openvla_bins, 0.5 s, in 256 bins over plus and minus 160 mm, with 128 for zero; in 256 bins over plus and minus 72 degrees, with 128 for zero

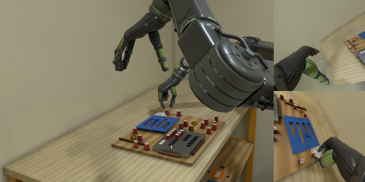R 145 69 1389, 5 96 27, -97 11 -20, 11, tips 15 28 124, 15 66 126, 6 43 74, -10 40 66, -21 39 59. L 16 -65 756, 5 96 27, 91 6 -41, 96, tips 15 12 123, 21 -106 124, 4 -106 125, -13 -107 122, -28 -104 102. Base. Camera 515, -5 -96 -27

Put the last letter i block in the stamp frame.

129 142 131 129 129 128 8 128 132 128 128 123 128 128 128 128 128 128 128 128 128 128 128 128 128 128 128 128 255 128 128 128 128 128 128 128 128 128 128 128 128 128 128 128 128 128 128
